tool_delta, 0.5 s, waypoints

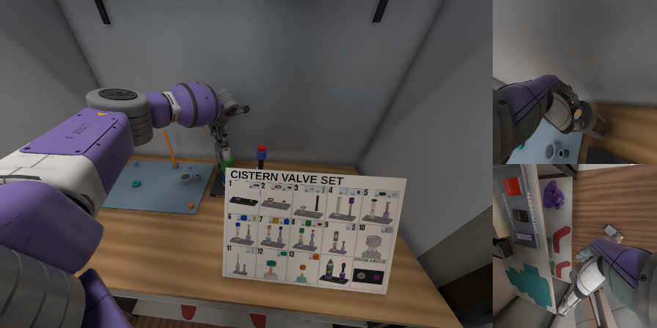R 121 663 -100, -75 12 65, 22 97 6, 96, tips 15 -12 123, 21 106 124, 4 106 125, -13 107 122. L -110 361 638, 0 100 0, 54 0 -84, 28, tips 15 -25 124, 24 -67 125, 6 -68 125, -10 -40 61. Base. Head 35 37. Camera 1340, 0 61 79, 100 0 0

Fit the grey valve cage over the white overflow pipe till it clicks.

R500500500t500500500i500500500m500500500r500500500 L500500458499499500485t502480494i498510497m500509497r500499496 B500500500
